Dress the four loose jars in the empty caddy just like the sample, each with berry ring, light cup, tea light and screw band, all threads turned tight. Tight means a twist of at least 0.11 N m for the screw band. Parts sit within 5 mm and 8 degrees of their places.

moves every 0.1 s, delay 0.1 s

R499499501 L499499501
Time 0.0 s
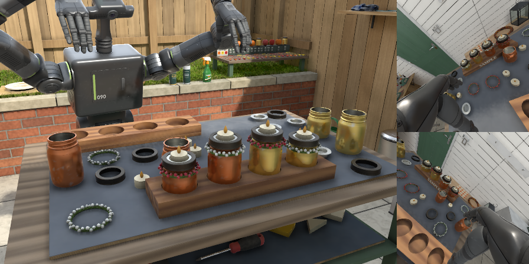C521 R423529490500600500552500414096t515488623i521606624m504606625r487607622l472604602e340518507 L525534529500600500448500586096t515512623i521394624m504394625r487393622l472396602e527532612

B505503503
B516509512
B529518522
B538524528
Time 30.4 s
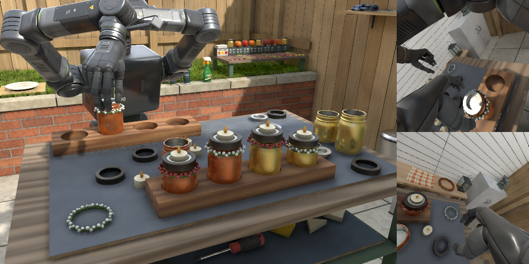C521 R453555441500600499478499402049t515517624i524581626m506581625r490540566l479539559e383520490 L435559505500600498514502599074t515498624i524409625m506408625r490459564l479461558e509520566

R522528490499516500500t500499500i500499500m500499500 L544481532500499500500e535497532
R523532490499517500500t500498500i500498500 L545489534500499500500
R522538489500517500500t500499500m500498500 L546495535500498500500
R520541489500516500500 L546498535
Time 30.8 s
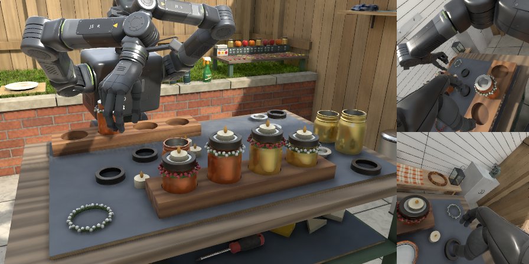C521 R462568436499600499457499410049t515515624i524579626m506579625r490540566l479539559e397524488 L453552517500600498512502599074t515498624i524409625m506408625r490459565l479461560e522519579

R515541492499513500500 L546500536501498499500e536514541
R510536496499508500500e521518498 L545501535e533515543
R504525499500504500500 L541501533500498500500e528517541
R501514500 L536501529r500500501e524518538
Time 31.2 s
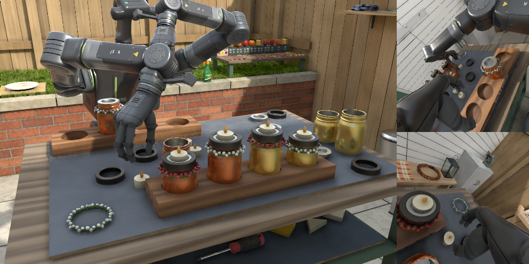C521 R468584433499600499443498418048t515515624i524578626m506578625r490540566l479539559e409533486 L472553531500600498510502599074t515498624i524409625m506408625r490459565l479461560e537524596

R500507501 L526501521
L516500512
R499500500 L507500506
L502499502501500499500
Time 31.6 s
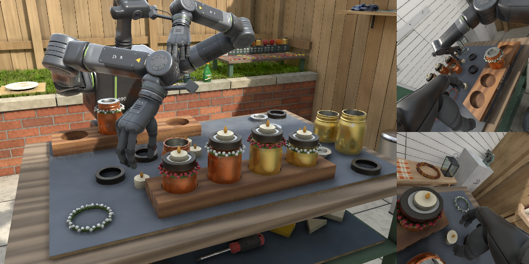C521 R468587433499600499442499418048t515515624i524578626m506578625r490540566l479539559e410535486 L482553539499600498509502600074t515498624i524409625m506408625r490459566l479461560e545530609

hold
hold
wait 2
L498499500
R499499500
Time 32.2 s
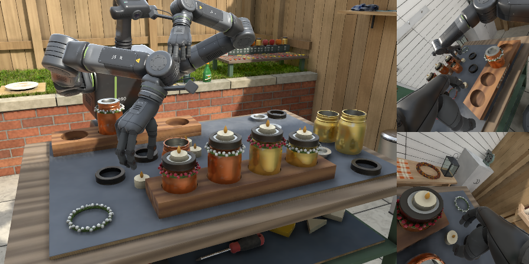C521 R468587433499600499442499418048t515515624i524578626m506578625r490540566l479539559e410535486 L483553539500600499509501600074t515498624i524409625m506408625r490459566l479461560e545530609

L498499500
hold
hold
hold
R499505501
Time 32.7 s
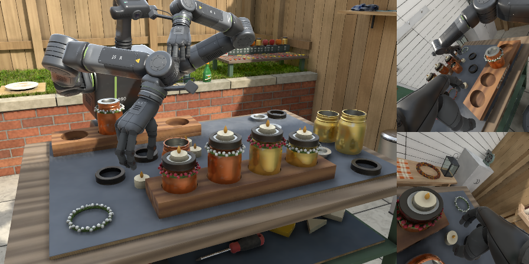C521 R468587433499600499442499418048t515515624i524578626m506578625r490540566l479539559e410535486 L482553539500600499509501600074t515498624i524409625m506408625r490459566l479461560e545530609

R499512501
R499520501
R499524500
R499521501
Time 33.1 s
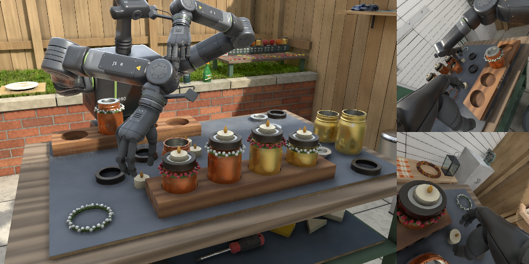C521 R468594433499600499442499418048t515515624i524578626m506578625r490540566l479539559e410537485 L482553539500600499509501600074t515498624i524409625m506408625r490459566l479461560e545530609

R499514501
R500505501
L499499501
R499499501
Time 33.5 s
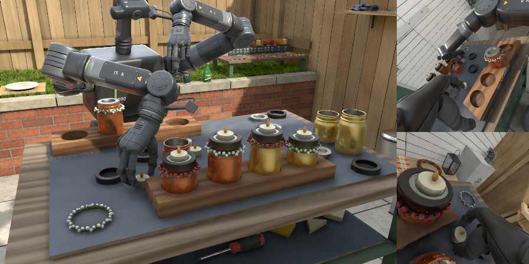C521 R468599433499600499442499418048t515515624i524578626m506578625r490540566l479539559e410540484 L482553539500600499509501600074t515498624i524409625m506408625r490459566l479461560e545530609

hold
Rt500502500i500497500m500497500
Rt500505500i500495500m500495500
Ri500495500
Rt500504500i500494500m500495500
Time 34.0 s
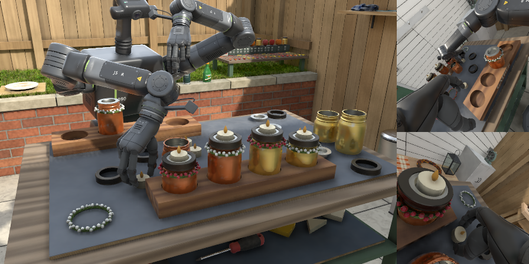C521 R468599433499600499442499418041t515518624i524575626m506575625r490540566l479539559e410540484 L482553539500600499509501600074t515498624i524409625m506408625r490459566l479461560e545530608

Rt500504500i500494500m500495500
Rt500504500i500494500m500495500
Rt500504500i500494500m500495500
Rt500499500i500499500m500495500
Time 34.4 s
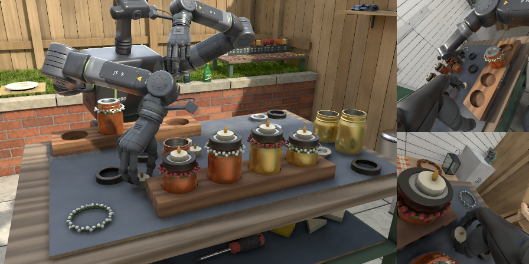C521 R468599433499600499442499418033t515521625i524569626m506569625r490540566l479539559e410540484 L482553539500600499509501600074t515498624i524409625m506408625r490459566l479461560e545530608

Rt500503499i500497499m500500499
Rt500507499i499496499m500500499r500500498l500500499
R500498501i499497499r500500497l500500498
R500493501t501506499m500499500l500500497
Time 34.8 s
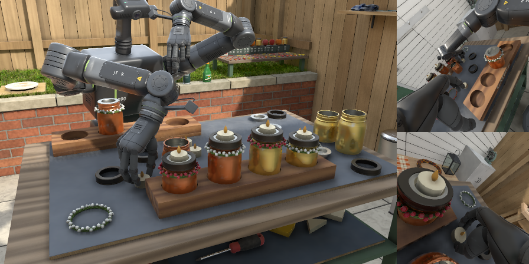C521 R468599433499600499442499418032t514521624i524568626m506569625r490540565l479539559e410540484 L482553539500600499509501600074t515498624i524409625m506408625r490459566l479461560e545530608

R499486501m500498500r500500497
R497476504499499500500i500496499l500501498
R495468509499497500500e491482505
R489462519500492500500r500501499e478474505
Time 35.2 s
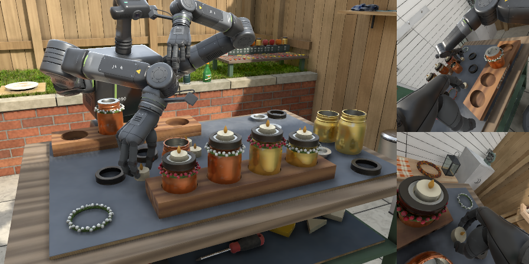C521 R468593434499600498443498418031t515522624i524568626m506568625r490540562l479540556e409538484 L482553539500600499509501600074t515498624i524409625m506408625r490459566l479461560e545530608

R484462530500487500500e465471505
R480465538500483499500
R479472541501482500500
R479476541501481500500
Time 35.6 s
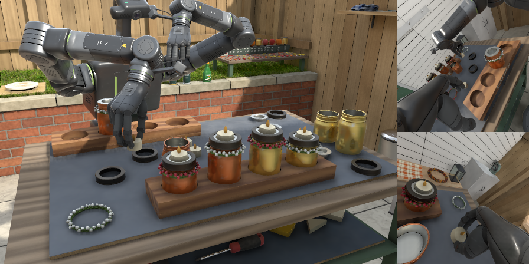C521 R461578446500600498460498408031t515522624i524568625m506568625r490541561l479540555e396527486 L482553539500600499509501600074t515498624i524409625m506408625r490459566l479461560e545530608

R479480542500481501500
R478483542500481501500e461491507
R478484542501481500500e463493508
R479484542501481500500e464496508
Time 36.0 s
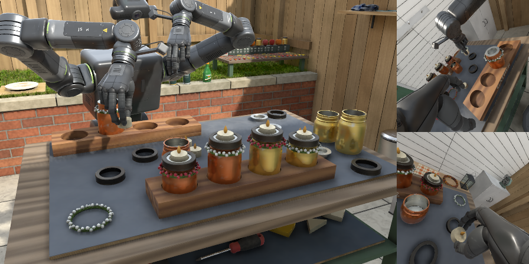C521 R453571463500600497486497401031t515522624i524568625m506568625r490541561l479540555e379522488 L482553539500600499509501600074t515498624i524409625m506408625r490459566l479461560e545531608

R479485542501482500500e467500507
R479485543501481501500e468501508
R479486542501481501500e469502508
R479486542500481500500e471505507
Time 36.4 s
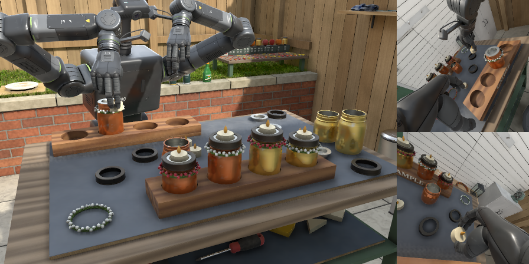C521 R444565480500600498513498401031t515522624i524568625m506568625r490541561l479540555e364522492 L482553539500600499509501600074t515498624i524409625m506408625r490459566l479461560e545531608

R479487542500482500500e475511502
R479489540501482500500e478513501
R481492536501484501500e482512500
R487497527501488501500e489510499
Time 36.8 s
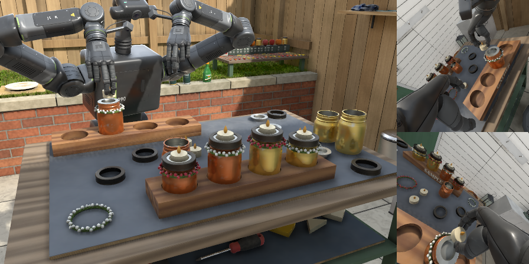C521 R435560497501600498538498408031t515522624i524568625m506568625r490541561l479540555e353525493 L482553539500600499509501600074t515498624i524409625m506408625r490459566l479461560e545531608

R492502517501493501500e495509497
R497502508501497500500e498506497
hold
hold
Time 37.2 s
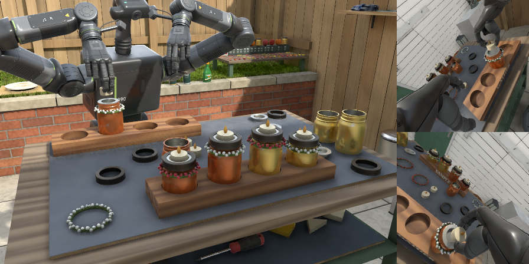C521 R432561503501600498547498412031t515522624i524568625m506568625r490541561l479540555e350528493 L482553539500600499509501600074t515498624i524409625m506408625r490459566l479461560e545531608

hold
R501502501
R501504500
R502506500
R502507500
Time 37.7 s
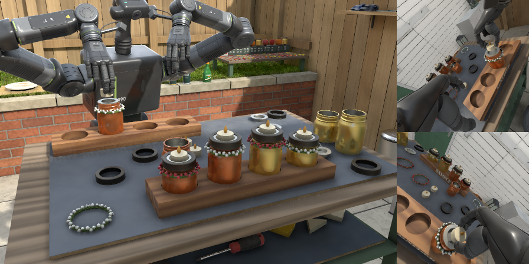C521 R433562502501600499546499411031t515522624i524568625m506568625r490541561l479540555e350529492 L482553539500600499509501600074t515498624i524409625m506408625r490459566l479461560e545531608

R502509501
R501511501
R500510501
R500507501t502505499r500501499l500500499
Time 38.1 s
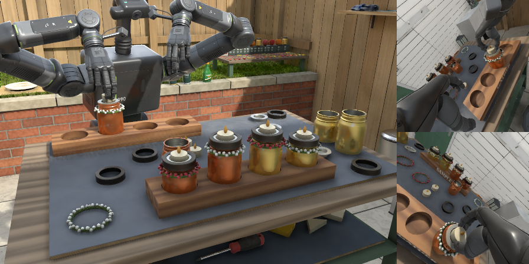C521 R434566502501600499546498411031t515522624i524568625m506568625r490541561l479540555e351530491 L482553539500600499509501600074t515498624i524409625m506408625r490459566l479461560e545531608

R500503501
hold
hold
hold
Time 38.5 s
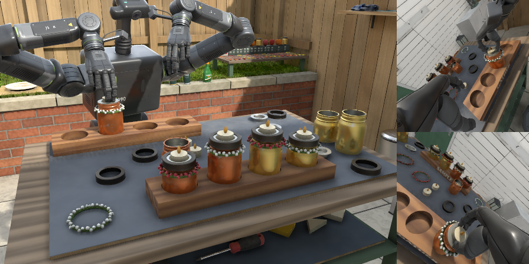C521 R434568502501600499546499411032t516522624i524568625m506568625r490542560l478540554e351531491 L482553539500600499509501600074t515498624i524409625m506408625r490459566l479461560e545531608

Rt500503500i500498500m500499500
R500500501t499500500i500499500m500500501
Rt500499500i500501500m500501500
Rt500498500i500502500m500502500
Rt500498500i500503500m500503500
R499499501t500497500i500503500m500503500
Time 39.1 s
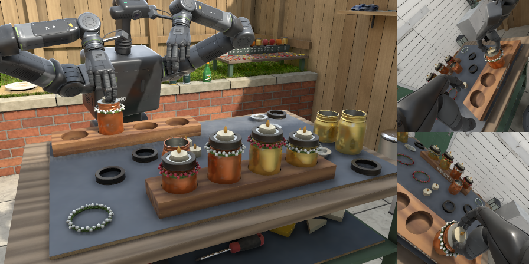C521 R434568502501600499546499411034t516520624i524569626m507569626r490542560l478540554e351531491 L482553539500600499509501600074t515498624i524409625m506408625r490459566l479461560e545531608

R499494502t500490500i500510500m500510500r500500502l500500502
R499487502t500483500i499514500m500514500r500498503
R500476501t500482500i499517500m500518500r500498503
R502469499t500484500i500517500m500517500r500499503l500500502
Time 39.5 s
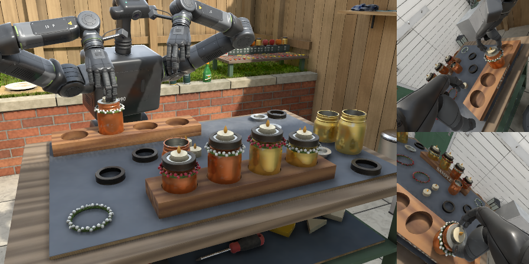C521 R433566502501600499546499411053t515511624i524579626m507579626r490541562l478540556e351530491 L482553539500600499509501600074t515498624i524409625m506408625r490459566l479461560e545531608

R512468490500498500500t500492500e508488503
R522474480500497500500t500498500i500506499r500500502l500500502e515489500
R530489471500497500500l501499502
R534507467499497500500
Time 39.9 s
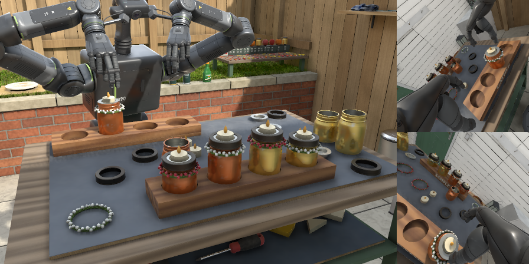C521 R438554498501600499548499412084t515496624i524596626m507596626r490540565l478540558e354526492 L482553539500600499509501600074t515498624i524409625m506408625r490459566l479461560e545530608

R534520467499497500500
R533526469499496500500
R531531471500497499500e518512488
R527536474500497499500e516514489
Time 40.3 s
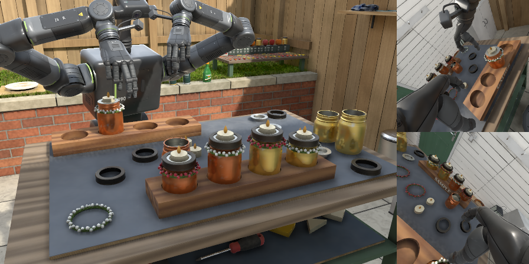C521 R452560484500600499552499415084t515497624i524597625m507596626r490540566l479539559e364529487 L482553539500600499509501600074t515498624i524409625m506408625r490459566l479461560e545530608

R522542479499498499500e512516489
R518546483499498499500
R512544490
R507541494
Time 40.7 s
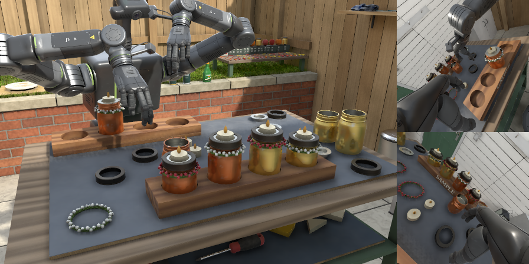C521 R462577474500600499555499417084t515497624i524597625m507596626r490540566l479539559e370535482 L482553539500600499509501600074t515498624i524409625m506408625r490459566l479461560e545530608

R503530498
R501518500
R499507501
R499502501
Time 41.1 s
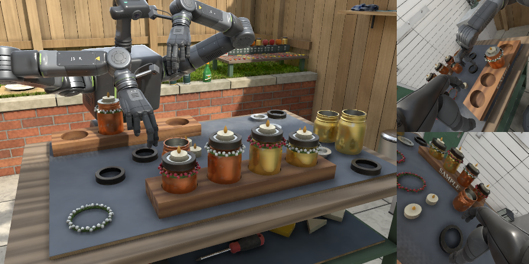C521 R464590473501600499556498417084t515497624i524597625m507596626r490540566l479539559e371541480 L482553539500600499509501600074t515498624i524409625m506408625r490459566l479461560e545530608

hold
hold
R500504501
R500510501
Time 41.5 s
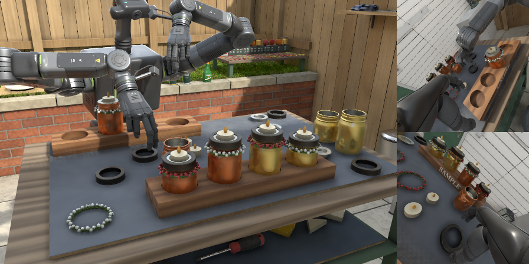C521 R464591473501600499556498417084t515497624i524597625m507596626r490540566l479539559e371542480 L482553539500600499509501600074t515498624i524409625m506408625r490459566l479461560e545530608

R499517501e501503499
R499520501500499500500e501506498
R499518501e503507498
R500512501
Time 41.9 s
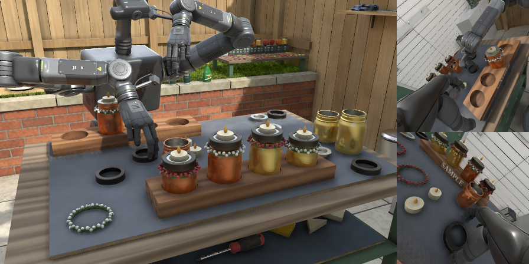C521 R464599473501600499556498417084t515497624i524597625m507596626r490540566l479539559e371543479 L482553539500600499509501600074t515498624i524409625m506408625r490459566l479461560e545531608

R500506501
hold
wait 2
Rt500505500i500494500m500496499
hold
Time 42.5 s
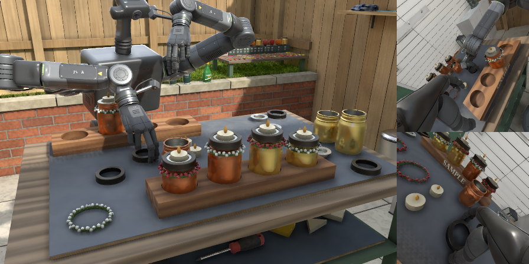C521 R464601473501600499556498417084t515497624i524597625m507596626r490540566l479539559e372545478 L482553539500600499509501600074t515498624i524409625m506408625r490459566l479461560e545530608

Ri500494500m500495500
Rt500504500i500494500m500495500
Rt500504500i500494500m500495500
Rt499500500i500499500m500495500
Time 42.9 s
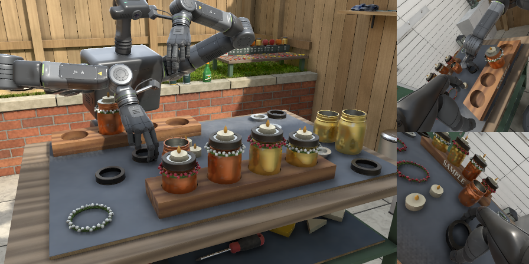C521 R464601473501600499556498417072t515503625i524589625m507590625r490540566l479539559e372545478 L482553539500600499509501600074t515498624i524409625m506408625r490459566l479461560e545530608

Rt500501500i500498500m500499500
Rt500514500i499493500m500495499r500501499l500500499
Rt501527499i499487500m500490499r500500497l500500497
Rt502535496i499483499m499485498
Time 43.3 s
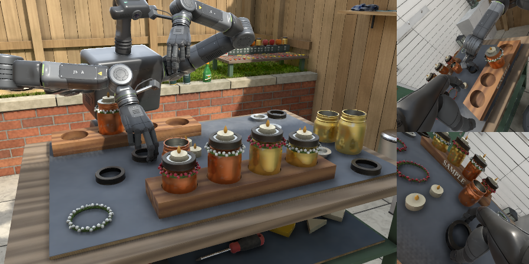C521 R464601473501600499556498417069t515504624i524587625m506588625r491540565l479539559e372545478 L482553539500600499509501600074t515498624i524409625m506408625r490459566l479461560e545530608

R499496501r500500497l501500497
R499490501i498482499m500483498r500500497l501501498
R499479501l501501498
R499467501r499500497l500500498
